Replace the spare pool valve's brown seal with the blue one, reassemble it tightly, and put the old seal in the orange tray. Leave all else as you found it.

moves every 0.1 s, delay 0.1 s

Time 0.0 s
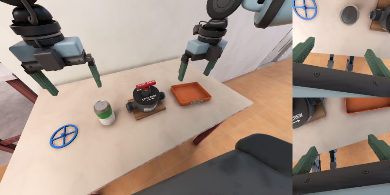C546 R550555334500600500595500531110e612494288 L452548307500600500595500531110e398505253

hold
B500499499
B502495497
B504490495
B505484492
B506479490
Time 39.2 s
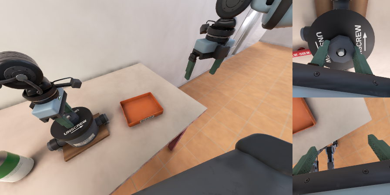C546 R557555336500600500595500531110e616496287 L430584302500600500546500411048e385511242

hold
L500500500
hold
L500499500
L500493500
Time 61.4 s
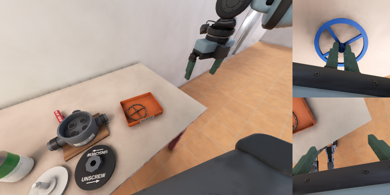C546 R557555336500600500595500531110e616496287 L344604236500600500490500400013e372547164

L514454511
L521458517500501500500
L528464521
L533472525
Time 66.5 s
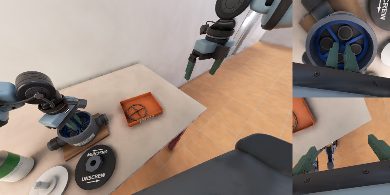C546 R557555336500600500595500531110e616496287 L430596303500600501486501401013e379531244

hold
hold
L500500500499500500531
hold
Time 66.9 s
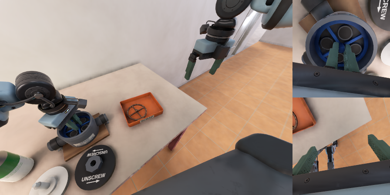C546 R557555336500600500595500531110e616496287 L430596303500600501486501401014e380531244

hold
hold
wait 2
L500497500
L500490500e500492498
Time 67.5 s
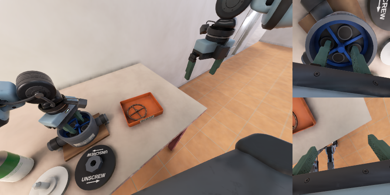C546 R557555336500600500595500531110e616496287 L430596303500600500486500401044e380531244

L499480496
L498469490
L495470477
L492481461
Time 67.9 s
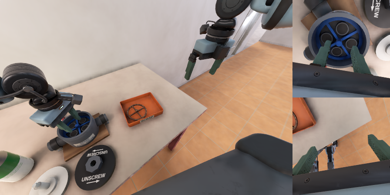C546 R557555336500600500595500531110e616496287 L429588300500600500486500401044e379527242

L490492451
L489497447e481501456
L489501447
L490503447
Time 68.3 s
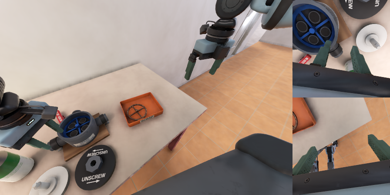C546 R557555336500600500595500531110e617496287 L425582281500600501486501401044e371526225

L490509450
L491517457
L494520469
L497518484
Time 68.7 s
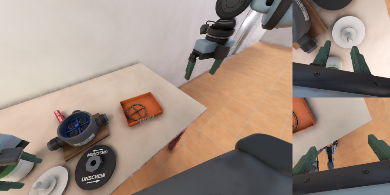C546 R557555336500600500595500531110e617496287 L421587260500600501486501401044e366532205

L499513495
L500506499
L500501500500501500500
hold
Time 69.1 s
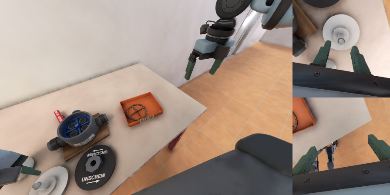C546 R557555336500600500595500531110e616496287 L420592255500600500486500401044e365535201

L500500500500500500500
L500504501
L500510501
L501518501
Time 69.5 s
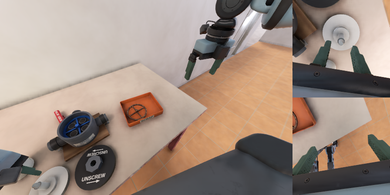C546 R557555336500600500595500531110e616496287 L420593255500600500485500401044e365535201

L501528500e499507503
L500528499e500506503
L500521499e500505502
L500512500
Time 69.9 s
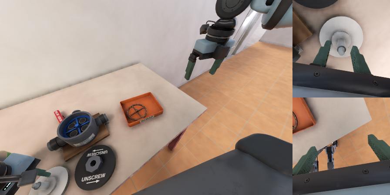C546 R557555336500600500595500531110e616496287 L420603255500600500485500401044e365538202

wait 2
L500500500
hold
L500500500500500500460
L499500500500500500460
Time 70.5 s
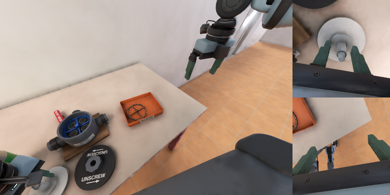C546 R557555336500600500595500531110e616496287 L420606255500600500485500401044e365538203

L499501500500500500460
hold
hold
hold
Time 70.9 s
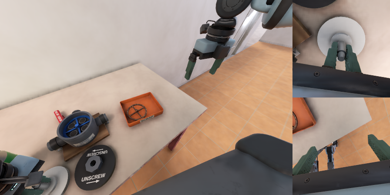C546 R557555336500600500595500531110e616496287 L420606256500600500485500401017e365539203

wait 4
L500493500
L500484500
L500470501
L501458503
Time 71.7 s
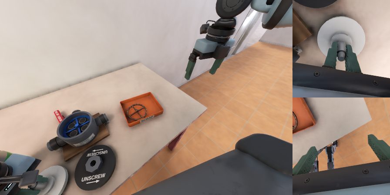C546 R557555336500600500595500531110e617496287 L420601255500600500485500401017e365538202

L502452509
L503451518e504477517
L506458529e507474529
L508467538e510476537
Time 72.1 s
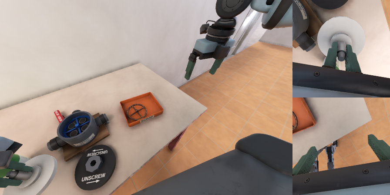C546 R557555336500600500595500531110e616496287 L421580261500600500485500401017e366531205

L509479546e513481542
L510488552e516485545
L511497553
L510501552
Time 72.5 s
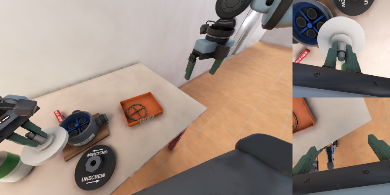C546 R557555336500600500595500531110e616496287 L426572282500600499485499401017e372521223

L509507549
L508514542
L505517525
L501516510
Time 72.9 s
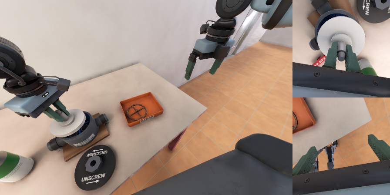C546 R557555336500600500595500531110e616496287 L430576301500600499485499401017e380521240

L499510502
hold
hold
hold
L500502499
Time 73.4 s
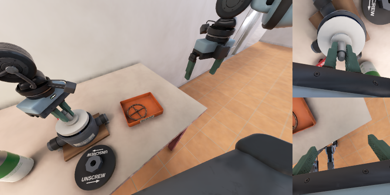C546 R557555336500600500595500531110e616496287 L430579303500600500485500401017e381523243

L500505499
L500507499
L501509500
L500511500e500500500
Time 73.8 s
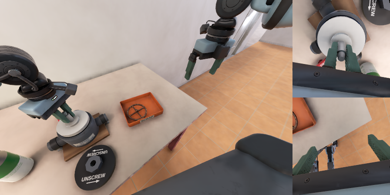C546 R557555336500600500595500531110e616496287 L430581302500600500485500401017e380524243

L500513500e501502502
L500511500
L500510500
L500506500
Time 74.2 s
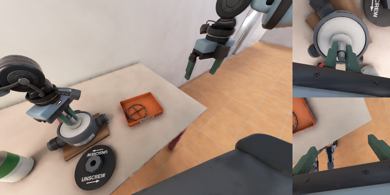C546 R557555336500600500595500531110e616496287 L430586302500600500485500401017e380526243

hold
hold
L500502500500500500540
L500502500500499500540
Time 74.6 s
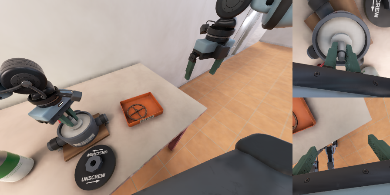C546 R557555336500600500595500531110e616496287 L430588303500600500485500401017e380526243

L500501500500500500540
L500499500500500500532
hold
hold
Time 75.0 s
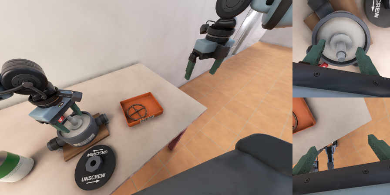C546 R557555336500600500595500531110e616496287 L430588302500600500485500401070e380527243

L500496500
L500490500
L500479500500501500500
L500466499
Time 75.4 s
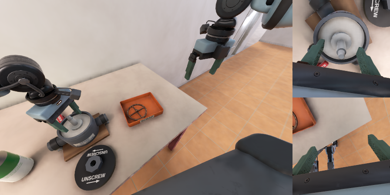C546 R557555336500600500595500531110e616496287 L430583302500600500485500401070e380525243

L508463490500502500500
L520471476500502500500
L528482465500502500500e501484493
L531492460500502500500
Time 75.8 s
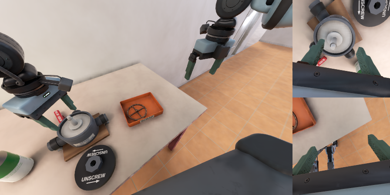C546 R557555336500600500595500531110e616496287 L436571295500600500483500402070e381520241

L532503459500502500500
L532512460499502500500
L528520466499502500500
L521529474499502499500
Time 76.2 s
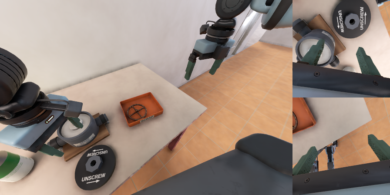C546 R557555336500600500595500531110e616496287 L449573278499600500479500402070e381516240

L515535482499502499500e504511511
L509538489500502500500e503513511
L505534494
L502524497
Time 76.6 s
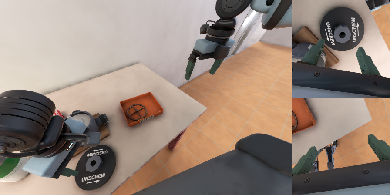C546 R557555336500600500595500531110e616496287 L455589271499600500477500403070e383521245

L500514499
hold
hold
hold
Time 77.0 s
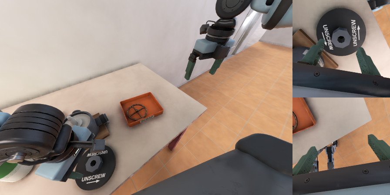C546 R557555336500600500595500531110e616496287 L455594271500600500477500403070e383525247

L500507500
L500516500
L500526500
L500532500e502517507
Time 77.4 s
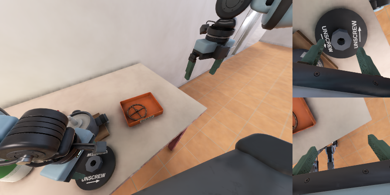C546 R557555336500600500595500531110e616496287 L455599271500600500477500403070e383527247

L500528500e501514504
L500518500e501510503
L500508500e499504501
L500503500
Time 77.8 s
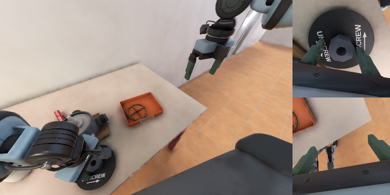C546 R557555337500600500595500531110e616496287 L455609271500600500477500403070e384533250

hold
hold
L500500500500500500460
L500500501500500500460
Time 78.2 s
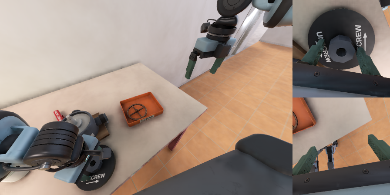C546 R557554336500600500595500531110e617496287 L455608271500600500477500403070e384532250

L500500501500500500460
L500500500500500500460
L500500500500500500490
L500500500500500500490
L500500500500500500490
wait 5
L500493500
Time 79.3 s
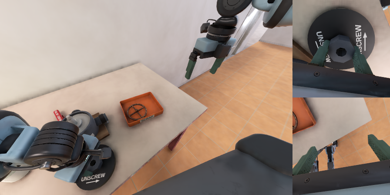C546 R557554336500600500595500531110e617496287 L455608271500600500477500403048e384532250

L500484500
L500471500500497500500
L499458501500494500500
L498451503500490500500e497471488
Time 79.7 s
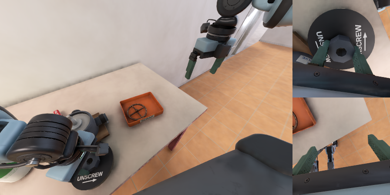C546 R557554336500600500595500531110e617496286 L455599271500600500480500402048e383529248

L496448506500487500500e498468486
L493449510499484500500
L490453513499483500500
L486459518500482500500
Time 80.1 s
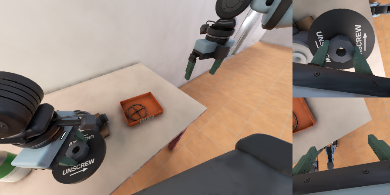C546 R557555336500600500595500531110e616496287 L453577274500600500501500400048e383517243

L482468522500482500500
L478479527500482500500
L475488532501482500500
L472496536501484501500e500501501
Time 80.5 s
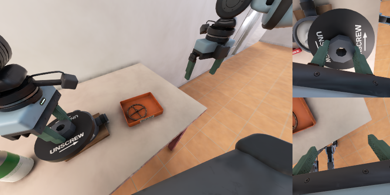C546 R557555336500600500595500531110e616496287 L444565285501600500528500404048e382512239

L469501539500485501500e502501504
L472510535500485500500
L478518527500485500500
L488520515501489501500
